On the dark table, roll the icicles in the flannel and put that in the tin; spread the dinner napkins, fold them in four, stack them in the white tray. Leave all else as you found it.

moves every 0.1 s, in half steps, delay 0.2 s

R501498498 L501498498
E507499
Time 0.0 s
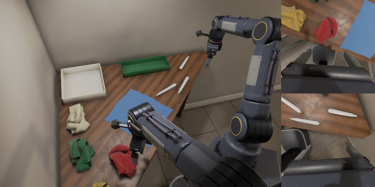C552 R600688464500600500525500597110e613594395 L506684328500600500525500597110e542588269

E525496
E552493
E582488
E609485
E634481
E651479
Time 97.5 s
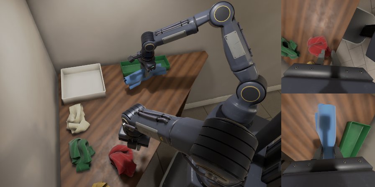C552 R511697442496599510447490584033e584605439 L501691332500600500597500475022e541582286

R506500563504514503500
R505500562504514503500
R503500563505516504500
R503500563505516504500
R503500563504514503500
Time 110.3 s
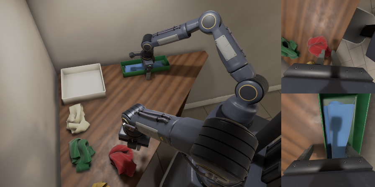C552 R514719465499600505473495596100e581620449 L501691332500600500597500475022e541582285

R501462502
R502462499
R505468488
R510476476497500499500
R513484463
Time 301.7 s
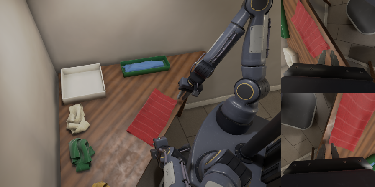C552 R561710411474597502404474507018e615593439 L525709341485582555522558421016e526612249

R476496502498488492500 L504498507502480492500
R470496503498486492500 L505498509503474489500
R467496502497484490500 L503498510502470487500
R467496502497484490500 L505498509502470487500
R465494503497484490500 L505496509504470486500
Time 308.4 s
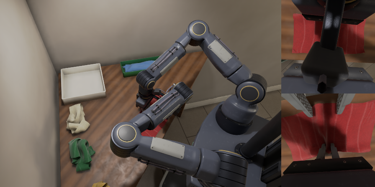C552 R514720396505600497448500415014e567630442 L535711383479597512552501585050e494648319

hold
R503504501500500500497
hold
R502504499500500500497
hold
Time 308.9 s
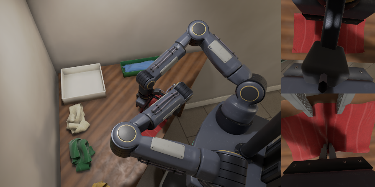C552 R514720396506600496448500415006e567630442 L535711383479597512552501585050e494648319

hold
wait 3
R503496498
R503486498
R502478499
R502476499
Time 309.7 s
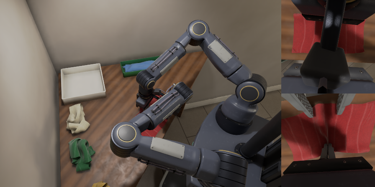C552 R515720395506600496448500415002e567630442 L535711383479597512552501585050e494648319

R502486499
hold
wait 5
R499498498
hold
hold
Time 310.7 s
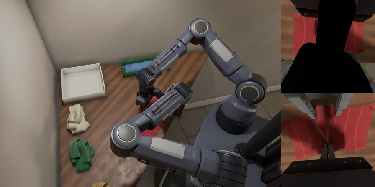C552 R515716395506600496448500415002e568627442 L535711383479597512552501585050e494648319

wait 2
R495500503
R486502508
R483504510
R486504508
R493502504
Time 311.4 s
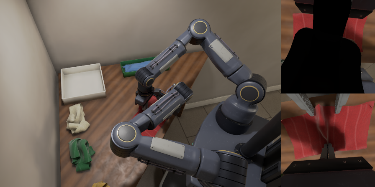C552 R513716396506600496448500415002e567628442 L535711383479597512552501585050e494648319

hold
hold
hold
L490504503500500500513
L480508509
L482514508
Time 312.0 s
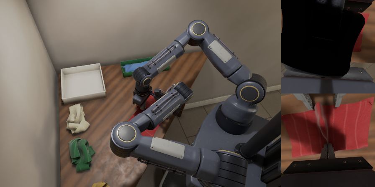C552 R511717397506600496448500415002e566629441 L535711383479597512552501585050e494648319

L490520506
L495524503
L500524500
L502520499
L502518499e496520497
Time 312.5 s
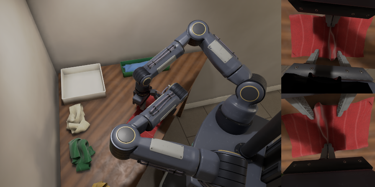C552 R510717397506600496448500415002e567629441 L531717385479597512552501585063e493651318

L502512499e499514498
Le500508500
L502502499500500500500
hold
hold
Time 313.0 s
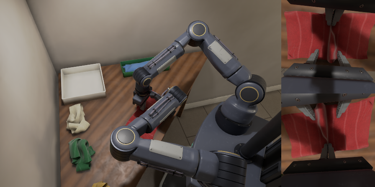C552 R510717397506600496448500415002e567629441 L531720385479597512552500585063e493653318

hold
hold
L504502503500500500497
L505502504
L506502506
L507502508500500500508
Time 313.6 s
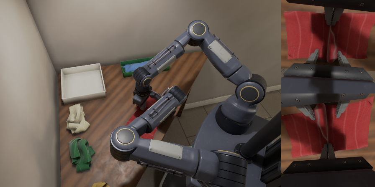C552 R510717397506600496448500415002e567630441 L531720385480597513552500585063e493653318

L507502508
L507502508500500500497
L507502508
L504502507
hold
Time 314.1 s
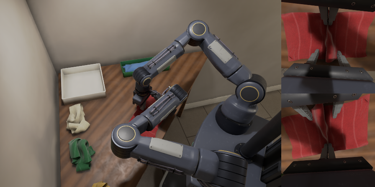C552 R510717397506600496448500415002e567630441 L533720387480597513552500585061e494653321

L503502501500500500497
hold
L503502501500500500497
hold
L502502499500500500497
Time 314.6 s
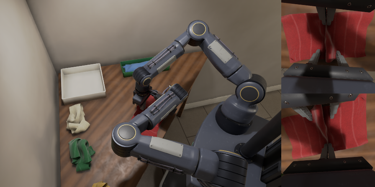C552 R510717397506600496448500415002e567630441 L533720388480597513552500586051e494653322

hold
L501502497500502500497
hold
L501502497501500502497
L500500496
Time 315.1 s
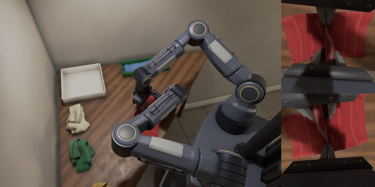C552 R511717397506600496448500415002e567630441 L533720388480597513552500585045e494653322

L501500497498500501497
hold
L502502499500500500497
hold
L501500497500500500497
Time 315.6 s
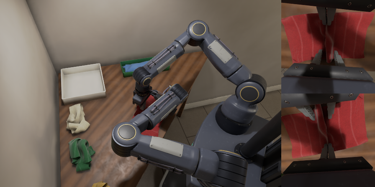C552 R511717397506600496448500415002e567630441 L533720388479597512552500585036e494653322

hold
L502502499500500500497
hold
L502500499500500500497
hold
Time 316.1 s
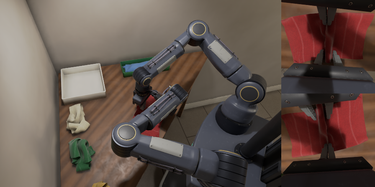C552 R511717397506600496448500415002e567629441 L533720388479597513552500585031e494653322

L502502499500500500497
L502500499
L503496501500500500497
L505492504
L505490509
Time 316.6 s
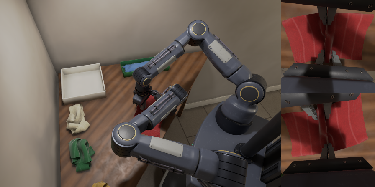C552 R510717397506600496448500415002e567629441 L533720388479597513552500585022e494653322

L507490508
L506490506
L505488504
L503488505500500500503
L504488507
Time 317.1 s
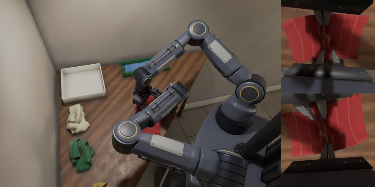C552 R510717397506600496448500415002e567629441 L534717390480597513552500585022e495651324

hold
hold
hold
hold
hold
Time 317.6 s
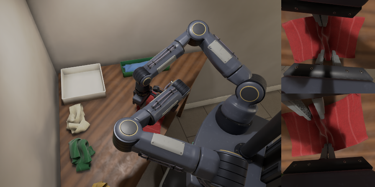C552 R511717397506600496448500415002e567629441 L534716391480597513552500585025e495650325

hold
L502498499500500500496
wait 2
L502500499500500500496
hold
L502500499500500500496
hold
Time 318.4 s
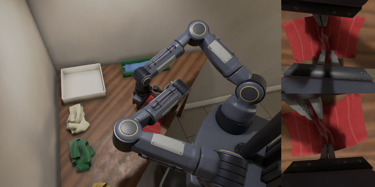C552 R510717397506600496448500415002e567629441 L534716391480597512552500585017e495650325

L502498499501500502496
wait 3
L502500499500500500497
L502500499500500500497
L500498500500500500497
L500498500500500500505
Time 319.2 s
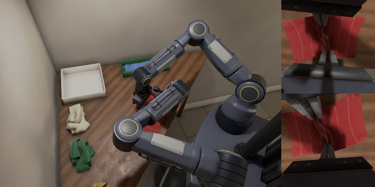C552 R511717397506600496448500415002e567629441 L534716391479597513552500585012e495650325

hold
hold
R503486501500496500500 L500488496500498500500e497504495
R501472502500494500500 L497474490500494500500
R501466502500492500500 L498468488500492500500
R503466501500492500500 L496468489500492500500
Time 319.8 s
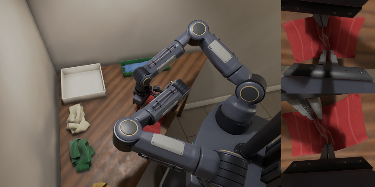C552 R511715398506600496450500414002e567628442 L534714390479597512551500586012e495650324

R503466501500492500500 L497470490500492500500
R503472501500492500500 L498472492500494500500
R503484501 L500484496498496501500
L501494497
L502498499500500500500
